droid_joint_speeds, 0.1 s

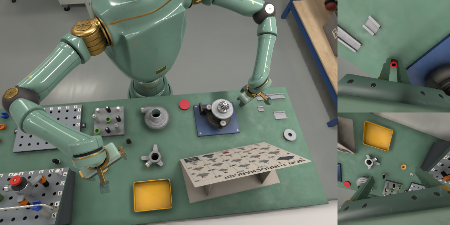R joints 107 69 -90 95 138 -124 70, 462 -421 285, 0 0 -100, 0 -100 0, 110. L joints 85 43 -108 86 106 -77 67, 498 272 26, -2 0 -100, 1 -100 0, 18. Torso joints 357. Base. Camera 683 -345 1014, -33 25 -91, 58 81 1

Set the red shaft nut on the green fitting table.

[0.00, 0.00, 0.00, 0.00, 0.00, 0.00, 0.00, 0.00, -0.08, -0.04, 0.00, -0.09, -0.05, 0.07, -0.06, 0.93, 0.000, 0.000, 0.000, 0.00]
